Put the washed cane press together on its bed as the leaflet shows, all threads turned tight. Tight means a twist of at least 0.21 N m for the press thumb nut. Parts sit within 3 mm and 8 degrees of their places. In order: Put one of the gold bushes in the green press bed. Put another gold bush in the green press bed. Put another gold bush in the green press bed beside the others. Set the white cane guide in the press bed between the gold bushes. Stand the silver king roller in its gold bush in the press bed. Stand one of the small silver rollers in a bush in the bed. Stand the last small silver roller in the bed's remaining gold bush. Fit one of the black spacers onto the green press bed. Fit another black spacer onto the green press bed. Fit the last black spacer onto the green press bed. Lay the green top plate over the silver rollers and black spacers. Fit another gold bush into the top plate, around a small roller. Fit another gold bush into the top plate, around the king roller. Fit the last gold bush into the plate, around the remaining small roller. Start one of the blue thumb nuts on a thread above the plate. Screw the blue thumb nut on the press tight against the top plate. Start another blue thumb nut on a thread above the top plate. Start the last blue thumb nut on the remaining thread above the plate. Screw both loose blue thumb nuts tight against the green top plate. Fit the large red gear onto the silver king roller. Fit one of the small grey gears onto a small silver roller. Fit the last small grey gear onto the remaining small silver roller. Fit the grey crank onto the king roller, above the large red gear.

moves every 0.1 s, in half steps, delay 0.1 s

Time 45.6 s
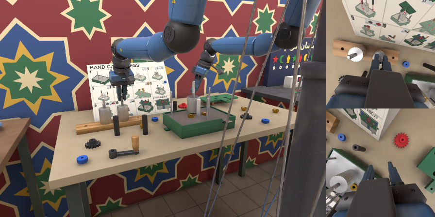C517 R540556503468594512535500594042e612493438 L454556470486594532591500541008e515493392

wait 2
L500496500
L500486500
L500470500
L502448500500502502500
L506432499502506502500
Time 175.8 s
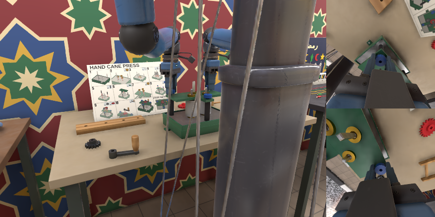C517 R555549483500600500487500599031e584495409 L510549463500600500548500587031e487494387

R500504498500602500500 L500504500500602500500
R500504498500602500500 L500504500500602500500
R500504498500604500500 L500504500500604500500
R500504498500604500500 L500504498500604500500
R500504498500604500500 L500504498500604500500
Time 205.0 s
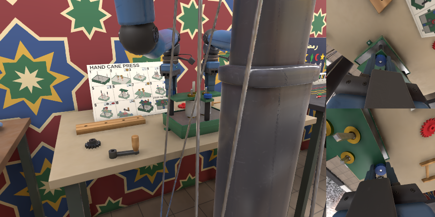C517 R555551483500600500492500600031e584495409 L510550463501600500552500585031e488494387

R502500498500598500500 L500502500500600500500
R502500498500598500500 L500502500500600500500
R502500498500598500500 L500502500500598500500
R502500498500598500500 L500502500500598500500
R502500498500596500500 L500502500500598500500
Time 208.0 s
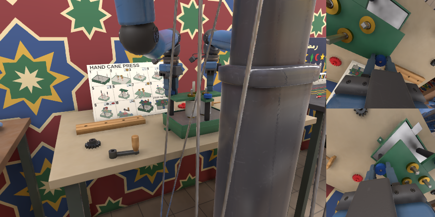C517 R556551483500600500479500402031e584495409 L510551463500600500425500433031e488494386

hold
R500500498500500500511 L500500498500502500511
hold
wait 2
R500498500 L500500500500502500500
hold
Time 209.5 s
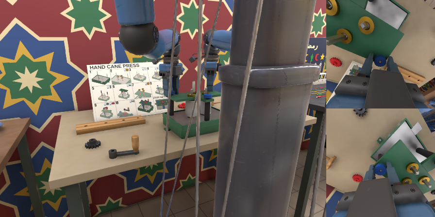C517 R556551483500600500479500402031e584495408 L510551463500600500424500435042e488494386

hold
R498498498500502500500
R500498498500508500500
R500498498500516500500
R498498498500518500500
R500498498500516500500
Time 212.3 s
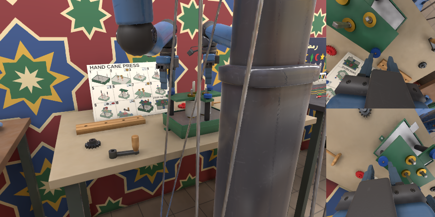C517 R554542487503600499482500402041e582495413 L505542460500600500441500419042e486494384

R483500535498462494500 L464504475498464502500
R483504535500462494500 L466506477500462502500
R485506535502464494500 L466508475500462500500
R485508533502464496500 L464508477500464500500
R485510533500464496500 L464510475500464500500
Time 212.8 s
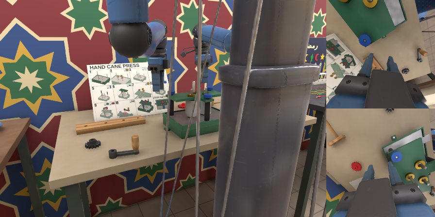C517 R549543497508600501517500401041e578495423 L495544454500600500473499404042e484495376

R483510533502464494500 L466512475500462500500
R483510533502464494500 L466512477500462500500
R483510535502464496500 L466512477500464502500
R483512535502464496500 L466512477500464502500
R485514533504464496500 L466514477500464500500
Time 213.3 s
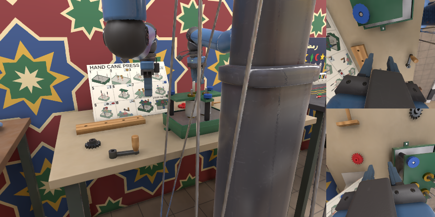C517 R545546506512599506550499413041e574493430 L486547447500600500509500400042e483495369

R485514533504464496500 L466514477500464500500
R483512533504464496500 L466514475500462500500
R483512533504464496500 L466514477500462500500
R483514533504464496500 L468514477500464500500
R483516533504462496500 L468514477500464502500
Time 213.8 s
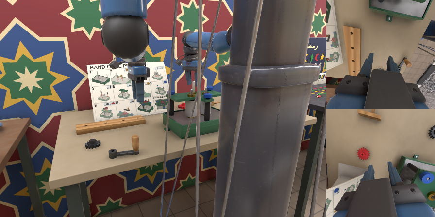C517 R540550515512598514577500436041e571492436 L476551441500600500543499410042e484495362

R483516533506462496500 L466514477500464502500
R485518531506464498500 L466514477500464500500
R483518531504464498500 L466514477500462500500
R483520531504464498500 L468514477500462500500
R484522529506464498500 L468516477500464500500
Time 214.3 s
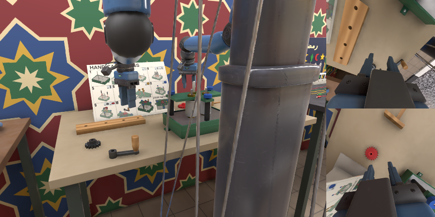C517 R536555524508597522594499467041e568490440 L467555435500600500572500431042e486494358

R486522529506464500500 L466516477500464502500
R486522527506464500500 L466514477500464502500
R486524525506464500500 L468514477500464500500
R484528523506464500500 L468516477500462500500
R486530521506464500500 L468516477500462500500
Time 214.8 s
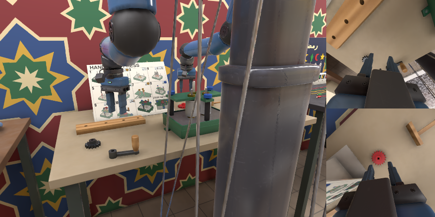C517 R532562532500596528600500501041e567489445 L457560428501600500592499460042e489494356

R489532517506464500500 L466518477498464500500
R491530513506466500500 L466518479498464502500
R493528507504468502500 L468516479500462502500
R496524504504474502500 L470518478500462500500
R498518502504482502500 L468518477500464500500
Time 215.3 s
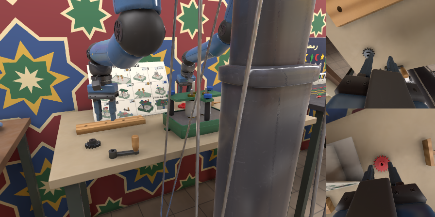C517 R529571535489594531594500533041e566487449 L448565422501600500600499495042e492494357

R498510502502490500500 L468520479500464502500
L470522479500464502500
R500500500 L473524482500466500500
L477522484500468500500
L483520489500474500500
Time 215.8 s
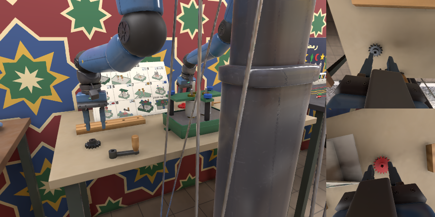C517 R529573536487594532592500539041e566487450 L440571417501600500596499529042e493494360

L491516493500482500500
L496510498500490502500
L498504498500496502500
L500500500
hold
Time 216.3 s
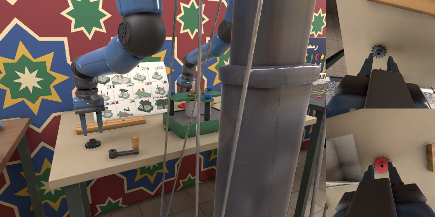C517 R529573536487594532592500539041e566487450 L438574416500600500591500540042e493494361

hold
R500510502
R502522504
R502530504
R502532502500500502500
R500528500
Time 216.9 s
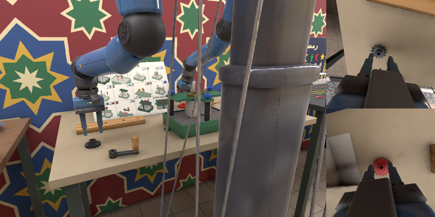C517 R529578537487594532592500539041e565485453 L438574416500600500592500540042e493494361

R500520500
R500510500
hold
hold
R500500500500500500460
R500500500500500500460
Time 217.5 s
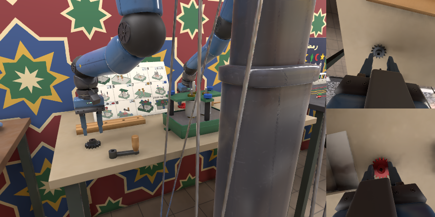C517 R529582537486594532592500539041e563483457 L438574416500600500592500540042e493494361

R500500500500500500460
hold
hold
R500498500500500500471
hold
hold
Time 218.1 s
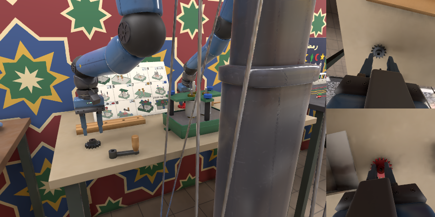C517 R529582537486594532592500539023e563483457 L438574416500600500592500540042e493494361

R500496498
R500484494500496500500
R501468488500492500500
R502450472500488500500
R502438454500484500500
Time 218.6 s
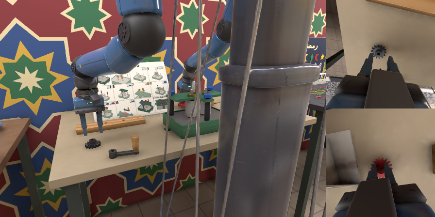C517 R529577535485594531590500543023e565485452 L438574416500600500592500540042e493494361

R503430438500480500500
R504426428500478500500 L500500498
R504426424500476500500
R504428422500476500500
R504430420500476500500
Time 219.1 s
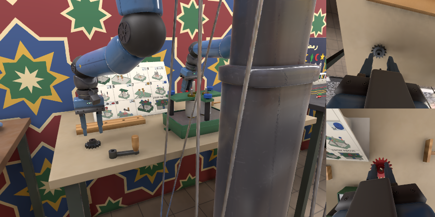C517 R530557517479594528580500560023e574494430 L438574416500600500592500540042e493494361

R504432420498476500500
R505432418498476500500
R505432416500474500500
R505432416500476500500
R505436416498476500500
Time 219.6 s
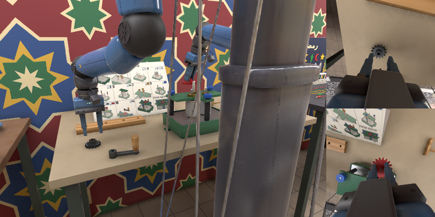C517 R532538494474594523564500577023e583495412 L438574416500600500592500540042e493494361

R505446416498476500500
R505456418500478500500
R504476428500482500500
R502498444498486502500
R501518466498490502500
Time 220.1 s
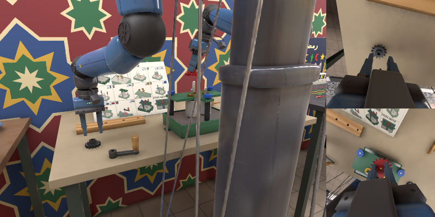C517 R533527473470594517548500587023e591493399 L438574416500600500592500540042e493494361

R501528484500492500500
R500522494500494500500
hold
hold
hold
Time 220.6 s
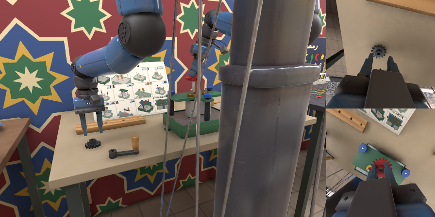C517 R533531469469594515544500590023e594492395 L438574416500600500592500540042e493494361

R500500500
R500504500500502500500
R500506500
R500508500
R500510502
R502510500
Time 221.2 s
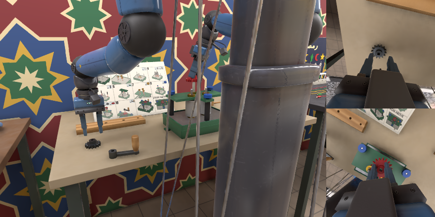C517 R533533469469594515544500590023e594492395 L438574416500600500592500540042e493494361

R502508500
R500510500
R500510500
R500510500
R500510500
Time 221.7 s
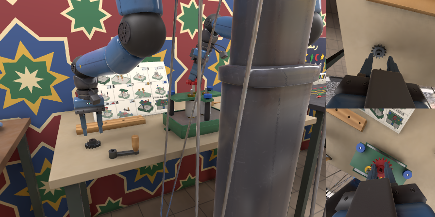C517 R533536470469594515544500590023e594492394 L438574416500600500592500540042e493494361

R500510498
R500508498
R500508500
R500510500
R500510500
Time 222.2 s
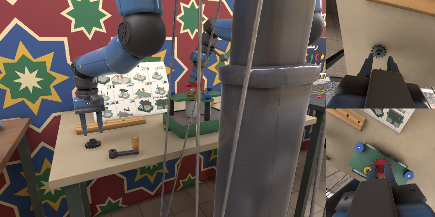C517 R533539470469594515544500590023e595492394 L438574416500600500592500540042e493494361

R500510500
R500510500
R500510500
R500510498
R500510498
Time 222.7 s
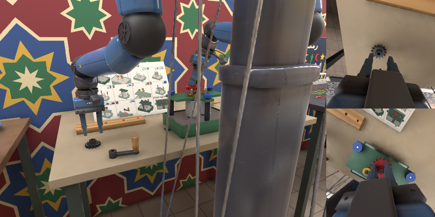C517 R533542470469594515544500590023e595492394 L438574416500600500592500540042e493494361

R500510500
R500510500
R500508500
R500506500
hold
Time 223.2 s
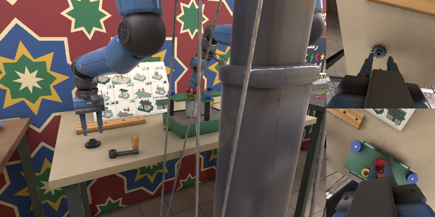C517 R533544470469594515544500590023e595492394 L438574416500600500592500540042e493494361

hold
R500502500500500500511 L496510500
L492522497
L492530497
L496532500
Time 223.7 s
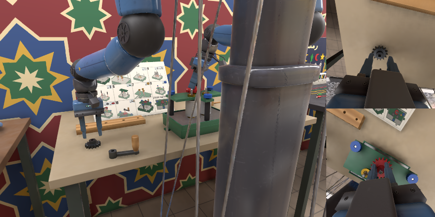C517 R533544470469594515544500590023e595492394 L437577415500600500592500540042e492494362

L498528502
L500520500
L500510498
hold
L500500500
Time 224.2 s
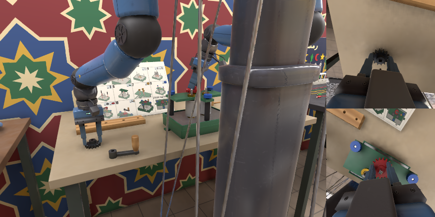C517 R533545470469594515544500590034e595492394 L436583415500600500592500540042e490495364

L500500500498500500460
L500500500498500500460
L500498502500500500460
hold
L500500500
L500500500500500500471
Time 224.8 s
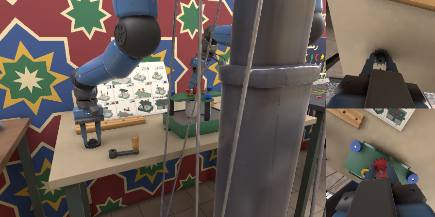C517 R533545470469594515544500590034e595492394 L436583415500600500592500540029e490495364

hold
hold
R500496500 L502498500500498500500
R500482500500502498500 L506486502500494500500
R504466500 L511470507500490500500
R514450505498508496500 L531460517500482500500
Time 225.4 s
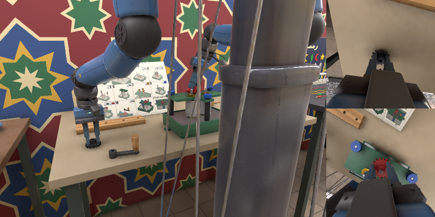C517 R533543470469594515545500589034e595492394 L437582416500600500591500542023e490495363

R527446508496514494503 L550454528500472500500
R545460516494516494500 L563452537500466500500
R562482523494516494505 L571454542500464498500
R580506530495520492500 L575458546502462498500
R591524535495522490500 L577460546502462500500
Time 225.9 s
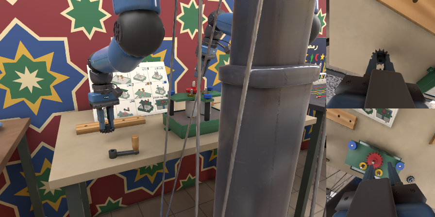C517 R543532473476596515555501583039e592492394 L451570424500600499577500564023e491494357

R595538536493524489500 L579462544500462498500
R594548534491524489500 L579462546500462498500
R592552533491524489500 L576464548500462498500
R592556533493524489500 L578464548500462498500
R590560531493524491500 L578464548500462500500
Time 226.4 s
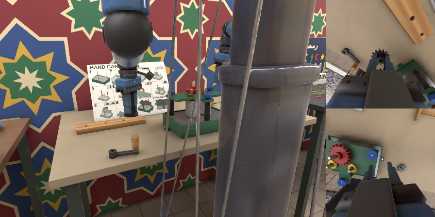C517 R568543482487598512572501569039e583493396 L472560436500600500549500587023e485494357

R586564529491524491500 L579464546500462500500
R580568528491524491500 L573466542500466498500
R574572526491524491500 L563470537500470498500
R561574519491522493500 L548478530500476498500
R543570513491518493500 L530484521500484500500
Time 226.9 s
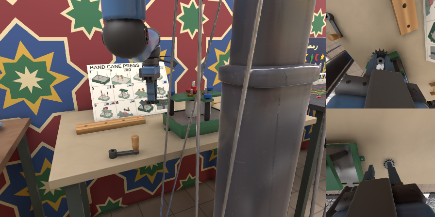C517 R591561490496600505586501551039e581495409 L492551448500600500518500598023e483495368

R525558508494514496500 L515492509
R512540503496510496500 L504496502
R504520498
hold
hold
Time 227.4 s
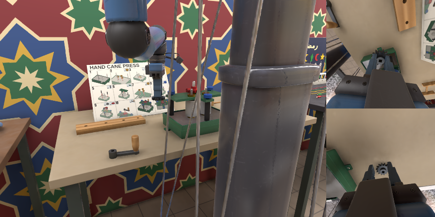C517 R597574492500600499591500540039e582495417 L496549450500600500511500599023e483495372

hold
B499500500
B491500500
B479501501
L502496494502500500500 B471501501
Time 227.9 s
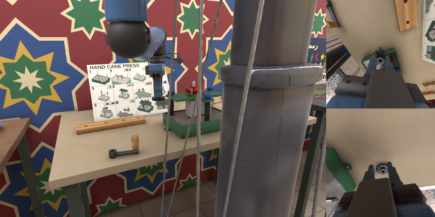C517 R598575491501600499591500541039e583495415 L496549449500600499511501599023e484495370

B475501501
hold
hold
hold
hold
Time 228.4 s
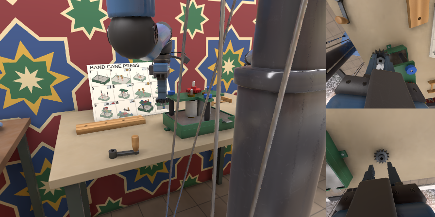C517 R602573480500600500591500541039e586495406 L500548438500600501511499599023e487495361

L497502508
hold
hold
hold
hold
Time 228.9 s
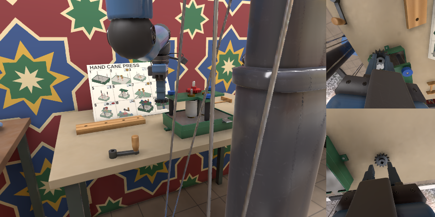C517 R601574482500600500591500541039e586495407 L500549440500600500511500599023e487495362

hold
L501488508
L511472509
L529462512
L547460518
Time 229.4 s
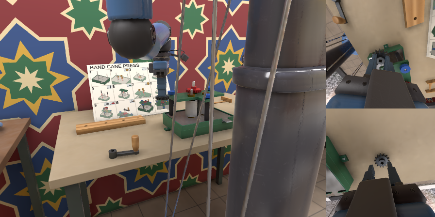C517 R601574483500600499591500541039e586495407 L501545442500600500510500599023e487495363

L562462529498500500500
L573466538
L577472544
L575478542
L567488536
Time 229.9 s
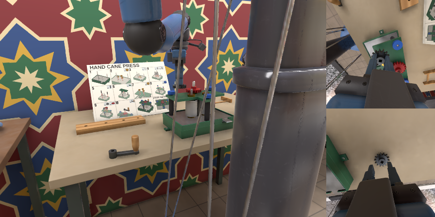C517 R601574483500600499591500541039e586495407 L520536451500600499511501599023e492494376

L554500527
L535510515
L517516507
L506512502
hold
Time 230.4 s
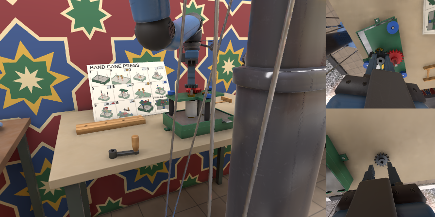C517 R601574483500600500591500541039e586495407 L530538457500600499510501599023e498491385

hold
L500498500
hold
L500492496
L500488494
L500494494
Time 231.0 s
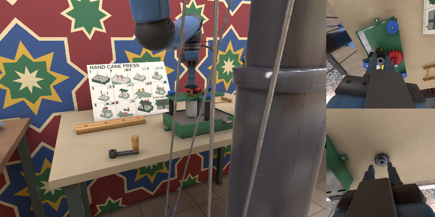C517 R601574483500600499591500541039e586495407 L530538457500600499511501599023e498491385

L500504494
hold
hold
hold
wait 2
L502500500
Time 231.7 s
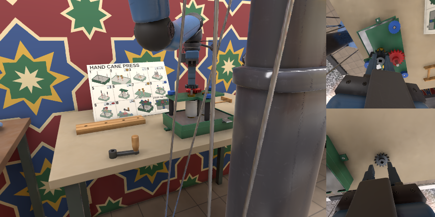C517 R601574483500600500591500541039e586495407 L531538456500600499511501599023e497492384

L502504500
L500506500
L500508500
L500508500502500500500
L500508500
